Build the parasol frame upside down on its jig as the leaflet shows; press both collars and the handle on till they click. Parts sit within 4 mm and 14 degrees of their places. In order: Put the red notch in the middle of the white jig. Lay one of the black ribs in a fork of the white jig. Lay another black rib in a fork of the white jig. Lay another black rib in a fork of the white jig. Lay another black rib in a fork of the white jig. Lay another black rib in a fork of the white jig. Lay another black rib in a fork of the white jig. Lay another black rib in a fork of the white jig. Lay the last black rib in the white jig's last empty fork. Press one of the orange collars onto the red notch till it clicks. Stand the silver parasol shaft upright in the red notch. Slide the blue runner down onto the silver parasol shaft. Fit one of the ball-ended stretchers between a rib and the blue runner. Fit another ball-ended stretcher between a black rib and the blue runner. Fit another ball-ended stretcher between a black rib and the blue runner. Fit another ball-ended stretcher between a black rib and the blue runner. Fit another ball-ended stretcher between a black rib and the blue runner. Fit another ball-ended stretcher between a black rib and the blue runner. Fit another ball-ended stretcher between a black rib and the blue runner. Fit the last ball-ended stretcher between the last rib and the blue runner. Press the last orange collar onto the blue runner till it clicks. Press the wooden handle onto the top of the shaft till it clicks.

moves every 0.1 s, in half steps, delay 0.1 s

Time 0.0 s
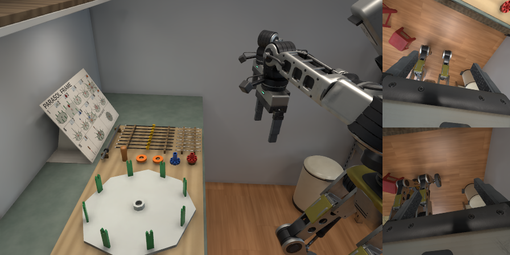C531 R570609497500600500489500599110e622586537 L554599411500600500489500599110e582555345

hold
L508500485
L524500462
L538500437
L548500422
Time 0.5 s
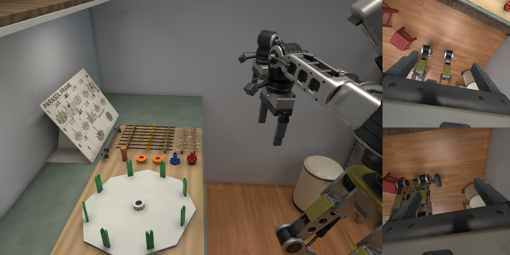C531 R570609498500600500489500599110e622586537 L557599406500600500489500599110e582555341

L554498414
L555498409e542500407
L557500409
L557500409
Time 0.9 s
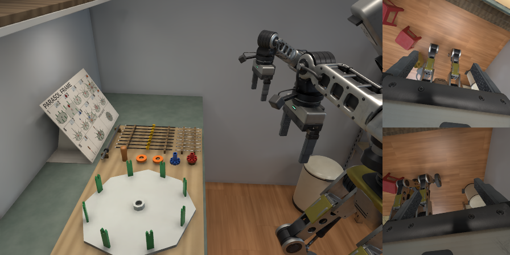C531 R570609497500600500489500599110e622586537 L569599387499600500489499599110e589556321

L557500409
L557500407
L557500409
L554498414
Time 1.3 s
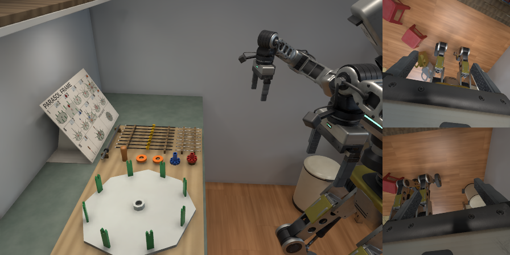C531 R570609497500600500489500599110e622586537 L581599367499600501489499599110e601560302

L546498427e571518444
L534500444
L522500467
L508500485
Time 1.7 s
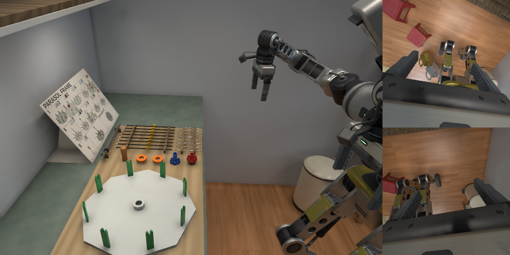C531 R570609497500600500489500599110e622586537 L590599353499600501489499599110e616564290

hold
hold
hold
B504500500
B515500500
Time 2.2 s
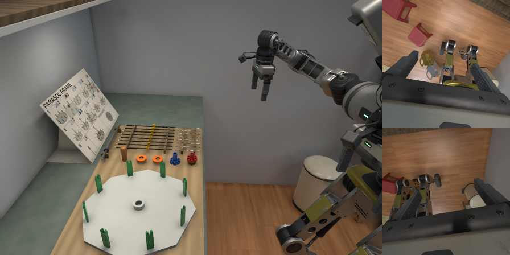C531 R570609497500600500489500599110e622586537 L590599352500600500489500599110e618565289

B530500500
B543500501
B553500501
B559500500
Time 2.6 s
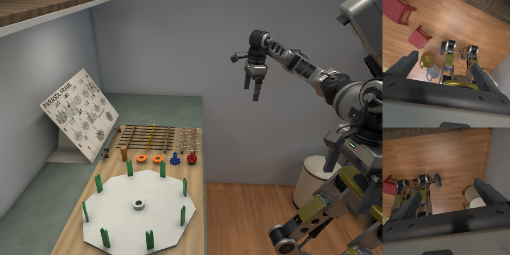C531 R559609496500600500489500599110e610586535 L579599351500600500489500599110e607565288

B560500500
B557500501
B550500501
B539500500
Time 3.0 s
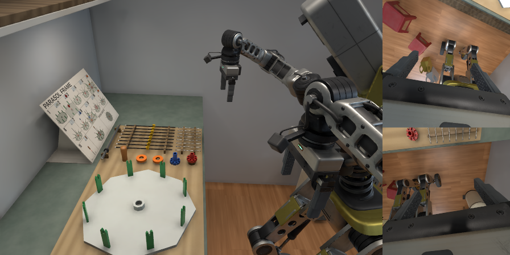C531 R533609493500600500489500599110e585586532 L554599348500600500488500599110e582565285

B526500500
B511500501
B502500508
B499500523
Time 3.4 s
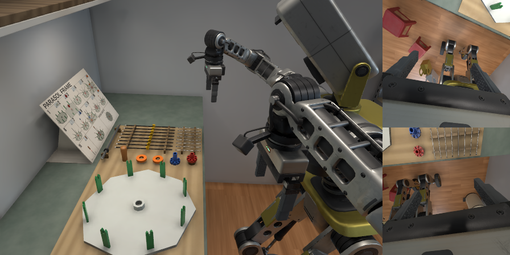C531 R520609492500600500489500599110e572586531 L541599347500600500488500599110e570565283

R499500498 L502500499 B501500541
B502500555
L500500498 B503500563
B504500565
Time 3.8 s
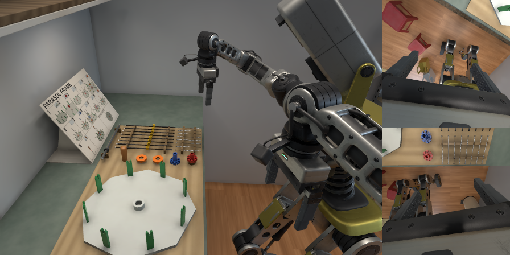C531 R512609482500600500478500598110e559586526 L548599340500600500478500597110e583565280

B504500562
R498500498 L500500500 B503500554
B502500540
R500500502 B501500523
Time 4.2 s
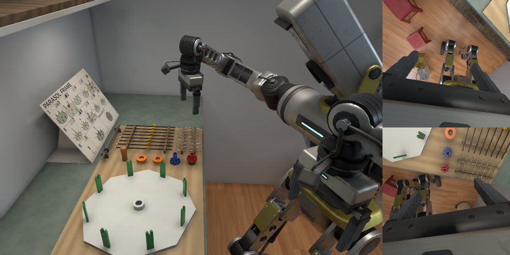C531 R498609462500600500460500592110e535586515 L560599330500600500460500592110e605565277

R500500504
R502500504 L498500502
hold
hold
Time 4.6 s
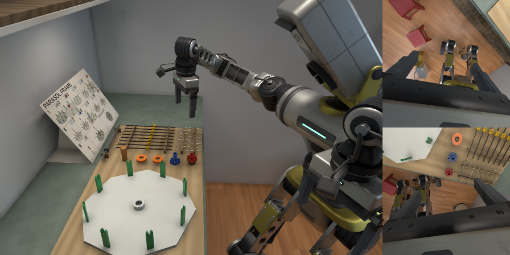C531 R495609458500600500457500590110e531586512 L563599328500600500456500590110e610565277

hold
E499499
E487494
E468486
E455480
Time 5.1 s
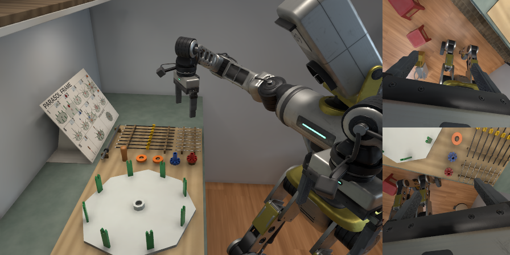C531 R495609459500600500457500590110e531586512 L563599328500600500456500590110e609565277

E459482
hold
hold
hold
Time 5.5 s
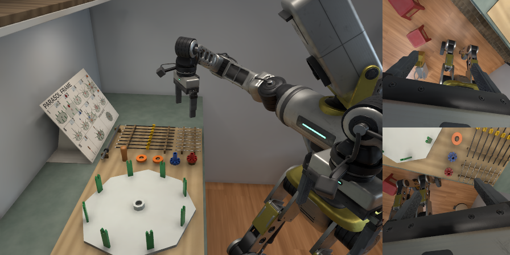C531 R495609459500600500457500590110e531586512 L563599328500600500456500590110e609565277

hold
hold
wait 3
R501500496498500498500
R505502489494500499500
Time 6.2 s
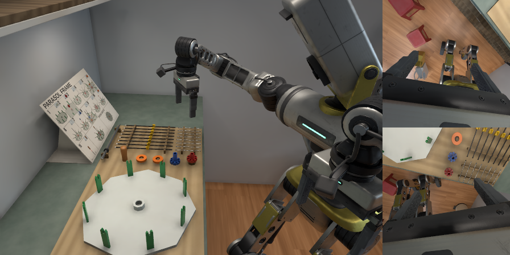C531 R496609458500600500457500590110e531586512 L563599328500600500456500590110e609565277

R506504483492500497500
R509506479487498494500
R512508470483498492500
R515506464481500490500
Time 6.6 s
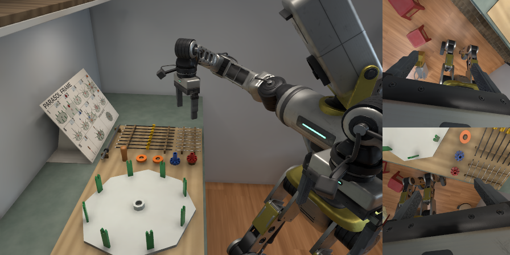C531 R497610454504600492456509589110e532585513 L563599328500600500456500590110e609565277

R519504457476502489500
R522502451472502488500
R525498446468504484500
R525494442465508482500
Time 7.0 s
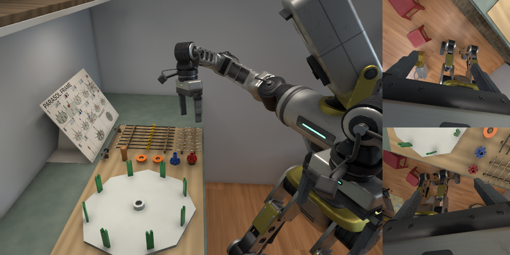C531 R501611445512596474459529586110e534584514 L563599328500600500456500590110e609565277

R524488438461512479500e511492507
R524480434459514477500e513496508
R519470433456520476500
R513462434454526472500
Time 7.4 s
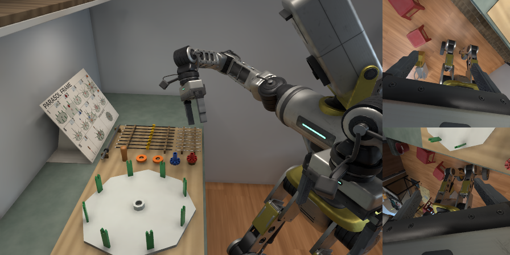C531 R507608431522581446473558577110e537583515 L563599328500600500456500590110e609565277

R502454439451530468500
R488448443451536466500
R473442451451544462500e523494509
R457440463452550460500
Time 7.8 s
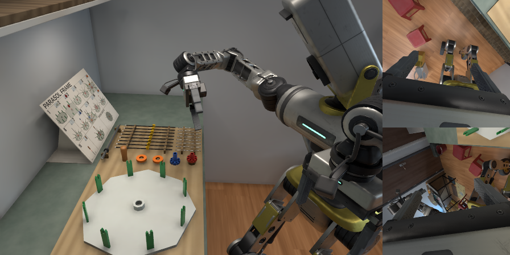C531 R506598418521552417507584554110e541580517 L563599328500600500456500590110e609565277

R437442478454556458500
R419454497456562453500
R401466517457568449500
R390482539461572447500
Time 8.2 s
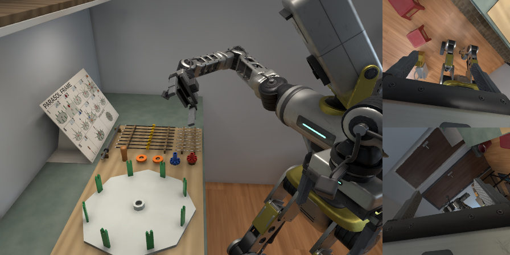C531 R491586415492517402551585511110e547579519 L563599328500600500456500590110e609565277

R390488555459574437500
R403474557447568420500
R427454544436556412500
R448446533428542413500
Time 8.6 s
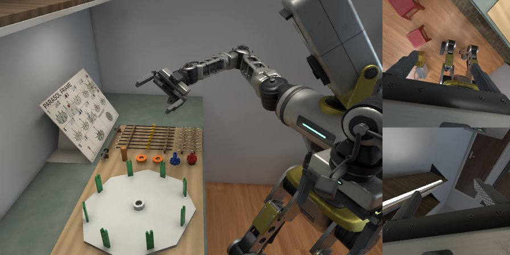C531 R469581426448501415578542453110e552578520 L563599328500600500456500590110e609565277

R461452527424534415500
R469464528424532415500
R477478527424530415500e500502500
R484492528424530415500
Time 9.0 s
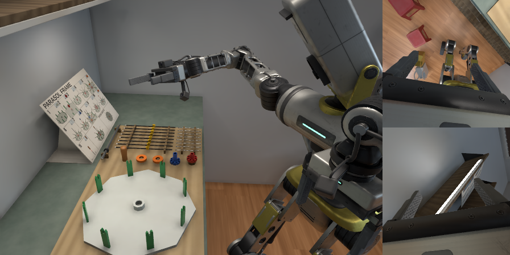C531 R462573432427500432562459433110e552578520 L563599328500600500456500590110e609565277

R488510530426532413500
R498526529428534413500
R509538525432536414500
R519550524438538415500
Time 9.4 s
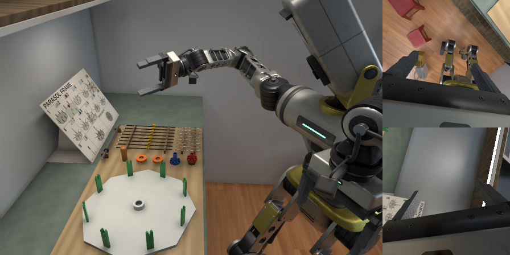C531 R460576438417518447503407464110e552579520 L563599328500600500456500590110e609565277

R527564525449540416500e492508497
R532576532465540422500e492508497
R537582537483536430500e492512499
R544582541494534436500e494506499
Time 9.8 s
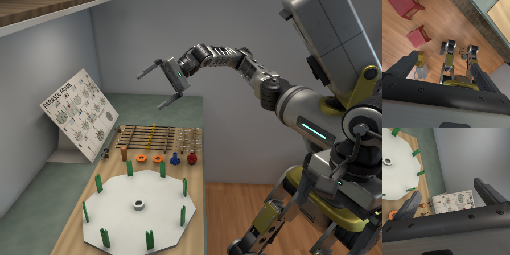C531 R466590444424551461443418504110e552580520 L563599328500600500456500590110e609565277

R549576538500530439500e492504499
R557568537503528443500e490510497
R561556534505526449500e492510499
R563546532508522453500e492504497
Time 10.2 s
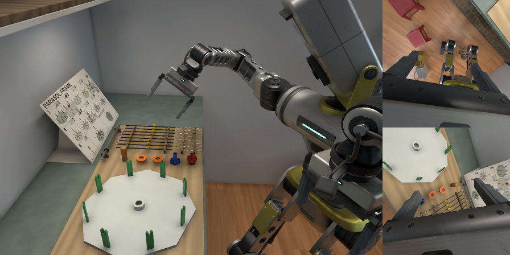C531 R478606452445580475416449521110e551582520 L563599328500600500456500590110e609565277

R562538530510520454500e490502497
R560532528511518458500e490504497
R558522527509514462500e494506499
R554516525510512468500e494508499
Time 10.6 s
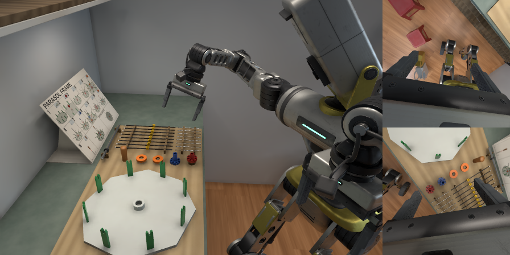C531 R491613458471595487408476531110e549583520 L562599328500600500456500590110e609565277

R548512524510512472500
R541508521511510474500
R537504517509508479500
R530502514508506483500
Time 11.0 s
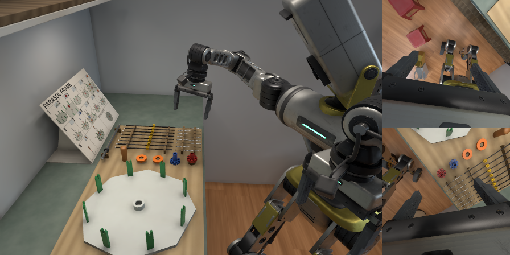C531 R501615463490599495408493538110e549584520 L563599328500600500456500590110e609565277

R524502513506504485500
R517500510505502489500
R511500505503502494500e494506499
R504500501
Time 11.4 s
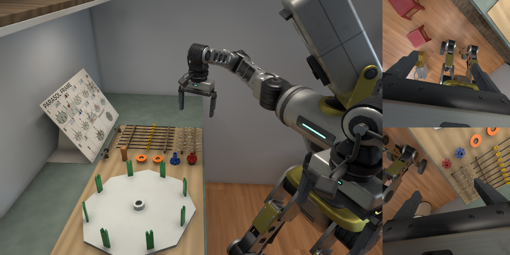C531 R506616466500600499409500540110e549583520 L563599328500600500456500590110e609565277

hold
hold
R498522498500498500460
R496546497500498500460
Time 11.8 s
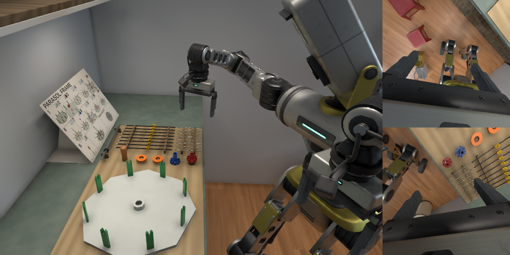C531 R506616466500600500409500541108e548584520 L563599328500600500456500590110e609565277

R493570495500500500460
R491586495500500500470
R491594493
R491596493
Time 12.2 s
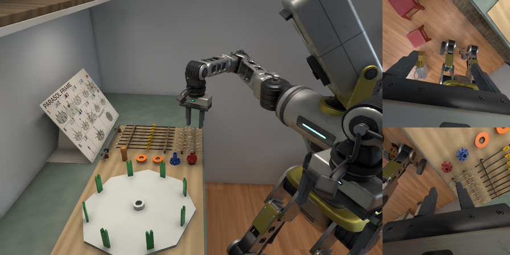C531 R505632465501600500408501540040e550583520 L563599328500600500456500590110e609565277

R493590495
R496580499500500502500
R498560500
R500542500
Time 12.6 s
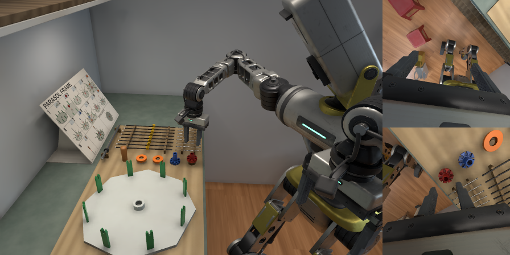C531 R503651464500600500408500540040e547582519 L563599328500600500456500590110e609565277

R500522498
hold
hold
hold
hold
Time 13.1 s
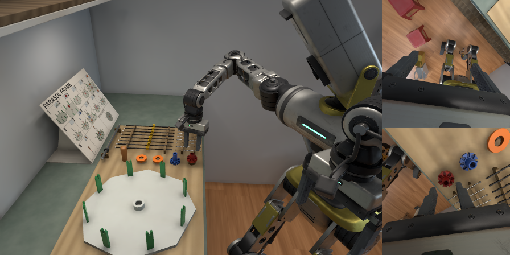C531 R503655464500600500408500540040e546583519 L563599328500600500456500590110e609565277

R498514502
R498528502
R500536500
R502538500
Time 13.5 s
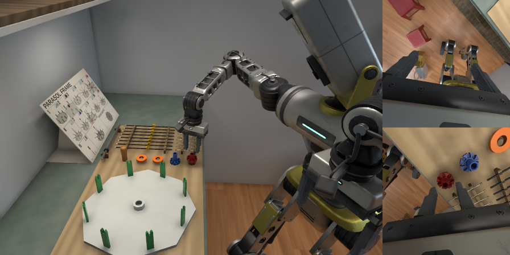C531 R503659464500600500408500540040e545583519 L563599328500600500456500590110e609565277

R502534500
R500528500
R500514500
hold
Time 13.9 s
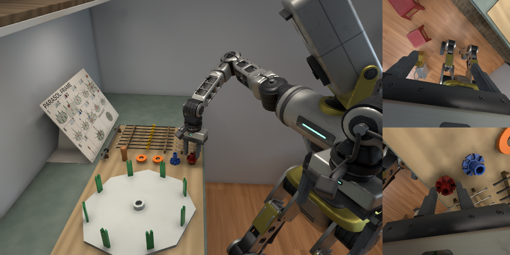C531 R503665464500600500408500540040e543584518 L563599328500600500456500590110e609565277

R500500500
R500500500500500500468
hold
hold
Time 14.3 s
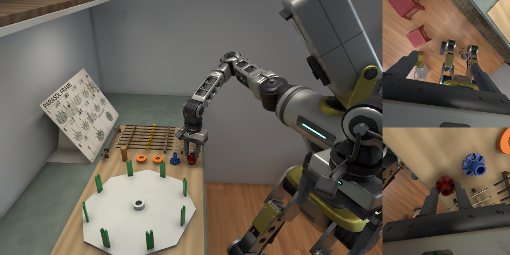C531 R503666464500600500408500540020e543584518 L563599328500600500456500590110e609565277

hold
R500496500
R500474500
R500448500e519500508
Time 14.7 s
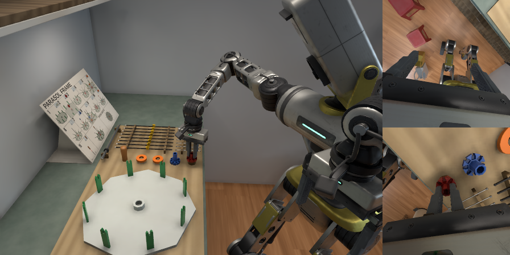C531 R504665464500600500408500540016e543584518 L563599328500600500456500590110e609565277

R500422500
R495404495
R485404478
R470416456
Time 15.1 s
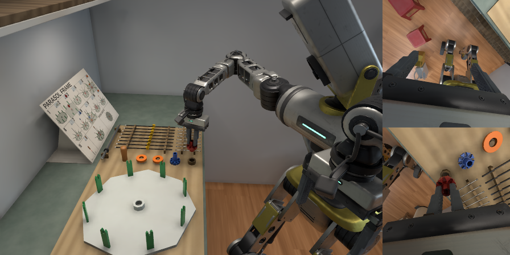C531 R503647463499600500408499540016e547583519 L563599328500600500456500590110e609565277

R450448430
R438480413
R435498406
R435502406e401516426
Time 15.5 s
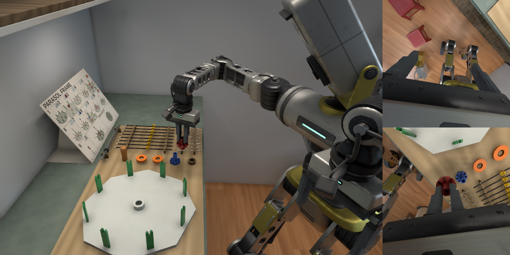C531 R492638448500600501408500540016e530587512 L563599328500600500456500590110e609565277

R435502406e413512419
R435500406
R435502406
R433502406
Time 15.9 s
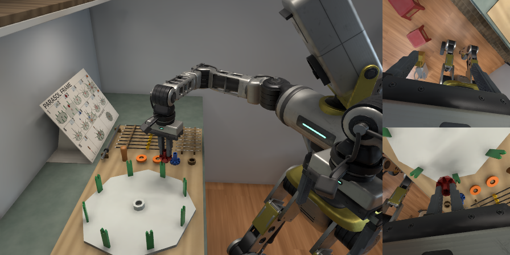C531 R478638427501600501408500540016e511591494 L563599328500600500457500590110e609565277

R435504406
R435506408
R443518419
R453534436e480506428
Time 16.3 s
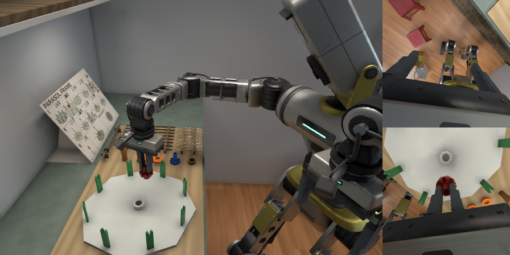C531 R465639407501600501408500540016e499593473 L563599328500600500456500590110e609565277

R473544463
R488542487
R496528501
R498510502
